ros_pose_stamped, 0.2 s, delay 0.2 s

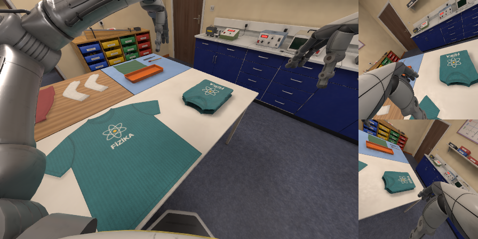R 500 -318 1227, 0 0 -100, 100 0 0, 104, tips 9 -10 133, 25 112 135, 7 113 135, -11 113 131. L 683 125 1243, 0 0 -100, -100 0 0, 104, tips 9 10 133, 25 -112 135, 6 -113 135, -11 -113 131. Base. Head 5 46. Camera 136 6 1379, 69 7 -72, 9 -100 0
right_pose: {position: {x: 0.5000, y: -0.3175, z: 1.2271}, orientation: {x: -0.707, y: -0.707, z: 0.000, w: 0.001}}
right_gripper: {position: 0.1037}
right_thumb: {thumb_x: 0.0088, thumb_y: -0.0100, thumb_z: 0.1331}
right_index: {index_x: 0.0249, index_y: 0.1122, index_z: 0.1349}
right_middle: {middle_x: 0.0065, middle_y: 0.1127, middle_z: 0.1353}
right_ring: {ring_x: -0.0114, ring_y: 0.1131, ring_z: 0.1313}
left_pose: {position: {x: 0.6830, y: 0.1249, z: 1.2435}, orientation: {x: 0.707, y: -0.707, z: -0.002, w: 0.000}}
left_gripper: {position: 0.1037}
left_thumb: {thumb_x: 0.0088, thumb_y: 0.0100, thumb_z: 0.1331}
left_index: {index_x: 0.0249, index_y: -0.1124, index_z: 0.1349}
left_middle: {middle_x: 0.0065, middle_y: -0.1126, middle_z: 0.1353}
left_ring: {ring_x: -0.0113, ring_y: -0.1132, ring_z: 0.1313}
base: {forward: 0.0000, left: 0.0000, turn_left: 0.000}
head: {pan: 0.093, tilt: 0.800}

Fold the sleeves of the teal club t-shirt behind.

right_pose: {position: {x: 0.4988, y: -0.3141, z: 1.2230}, orientation: {x: -0.710, y: -0.704, z: 0.000, w: 0.002}}
right_gripper: {position: 0.1019}
right_thumb: {thumb_x: 0.0098, thumb_y: -0.0069, thumb_z: 0.1341}
right_index: {index_x: 0.0249, index_y: 0.1082, index_z: 0.1359}
right_middle: {middle_x: 0.0065, middle_y: 0.1087, middle_z: 0.1354}
right_ring: {ring_x: -0.0114, ring_y: 0.1091, ring_z: 0.1313}
left_pose: {position: {x: 0.6839, y: 0.1285, z: 1.2397}, orientation: {x: 0.704, y: -0.710, z: -0.002, w: 0.000}}
left_gripper: {position: 0.1013}
left_thumb: {thumb_x: 0.0098, thumb_y: 0.0060, thumb_z: 0.1341}
left_index: {index_x: 0.0249, index_y: -0.1085, index_z: 0.1358}
left_middle: {middle_x: 0.0065, middle_y: -0.1086, middle_z: 0.1353}
left_ring: {ring_x: -0.0113, ring_y: -0.1092, ring_z: 0.1313}
head: {pan: 0.098, tilt: 0.800}
